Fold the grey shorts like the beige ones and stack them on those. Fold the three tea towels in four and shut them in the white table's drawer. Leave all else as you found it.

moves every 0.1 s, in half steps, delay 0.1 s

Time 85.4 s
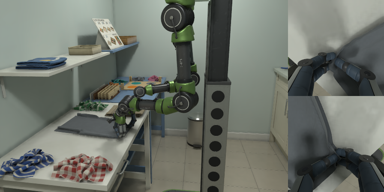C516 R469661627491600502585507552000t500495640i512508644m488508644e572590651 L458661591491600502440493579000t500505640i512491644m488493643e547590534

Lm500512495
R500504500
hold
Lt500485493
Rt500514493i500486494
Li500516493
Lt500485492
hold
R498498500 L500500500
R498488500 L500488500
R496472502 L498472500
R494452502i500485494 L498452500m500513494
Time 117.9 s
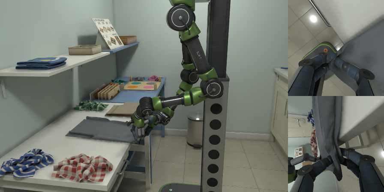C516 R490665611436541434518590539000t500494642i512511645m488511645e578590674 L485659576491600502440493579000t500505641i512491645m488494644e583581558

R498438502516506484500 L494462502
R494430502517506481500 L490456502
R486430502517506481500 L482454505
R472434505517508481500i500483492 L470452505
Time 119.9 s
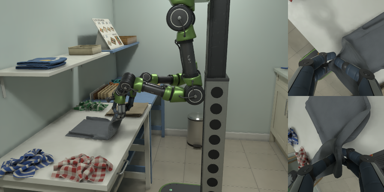C516 R464627616458586472560550563000t500495642i512511645m488511645e578590674 L459626580486599503441490580000t500505641i512491645m488494644e562589558

hold
hold
hold
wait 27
R498488502504502498500 L496488500
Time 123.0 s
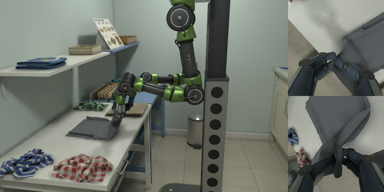C516 R464627616458586472560550563000t500495642i512511645m488511645e578590674 L459626580486599503441490580000t500505641i512491645m488494644e562589558

R492472504506504496500 L490474502500500502500
R482452505510506494500 L480454507500500504500
R476438507512510490500 L474438509500500506500
R472426507512512488500 L468428511502500508500
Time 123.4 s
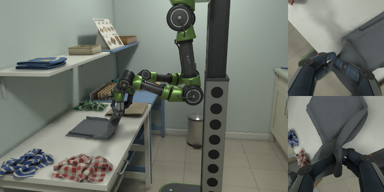C516 R461620616460589477564545563000t500495641i512511645m488512645e574590673 L456620581484599503441488580000t500505641i512491645m488494644e558590558

R470422507514512488500 L468424511502500508500
R470420507512510490500 L468422511502500508500
R472420507512508494500 L468422513502500510500
R472420511510506498500 L470422513502500510500
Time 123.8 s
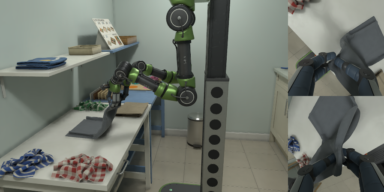C516 R456607617465592485570537561000t500495641i512512645m488512645e563591668 L450607583480598504441484579000t500505641i512491645m488494644e550591559

R474422513508506502500 L472422513502500512500
R474420513508504506500 L474420513502500512500
R474420513506504506500 L474422513500500512500
R474420515506502506500 L474420515502500512500
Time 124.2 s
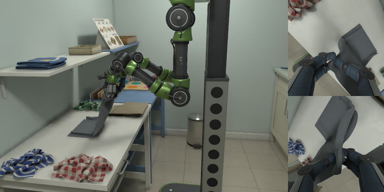C516 R451594620463592490571535561000t500495641i512512646m488512645e554591665 L444594585473596505442480579000t500505641i512491645m488494644e542591560

R474420515506502506500 L474422515502500512500
R474420515508502506500 L474422515502500512500
R474420513508504506500 L474422513502500512500
R474420513506504508500 L474420513502500512500
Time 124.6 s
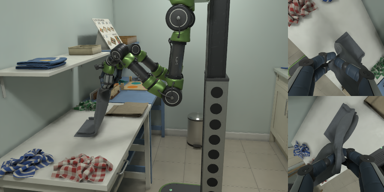C516 R446581622460591494571535561000t500495641i512512646m488512645e544589661 L439581587467594507444475579000t500505641i512491645m488494644e532591561

R474420513506504508500 L474420513502500512500
R476420515506502506500 L474420513502500512500
R476420515506502506500 L474420515502500512500
R480418513506502506500 L478420513502500512500
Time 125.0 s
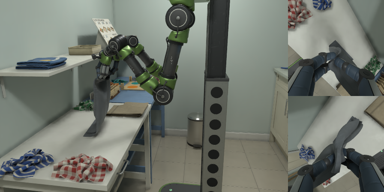C516 R441568624456590498571536561000t500495641i512512646m488512645e534586657 L434568590460592508446470578000t500505641i512491645m488494644e520589563

R484418512506502508500 L484420510502500510500
R488416510504502508500 L488420508502500510500
R490416510504502508500 L490418508500500510500
R492414510504502508500 L492418510500500510500
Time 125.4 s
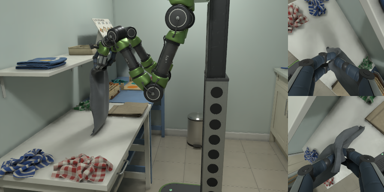C516 R438554626453588501570537562000t500495641i512512646m488512645e524582654 L431554591455589509448466578000t500505641i512491645m488494644e509585565

R492414510504502508500 L492418510500500510500
R492414510504500508500 L490420510502500508500
R490418510504500508500 L490420508502500508500
R492428508504500506500 L492432508502500508500m500512494
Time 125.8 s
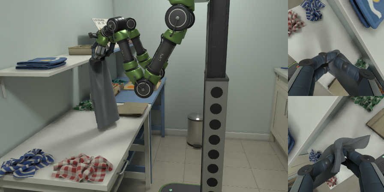C516 R436540627449586503568539562000t500495641i512512646m488511645e514576650 L429541593451586510449463578000t500505641i512491645m488494644e497579568

R496444506504500504500 L496446506
R500466504 L500466504500500504500
R502482504502500502500
hold
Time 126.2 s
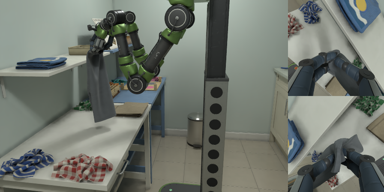C516 R435533628448585504568539563000t500495641i512512646m488511645e508572648 L428534594449585510450461578000t500505641i512491645m488495644e491576570

hold
L502498500
hold
hold
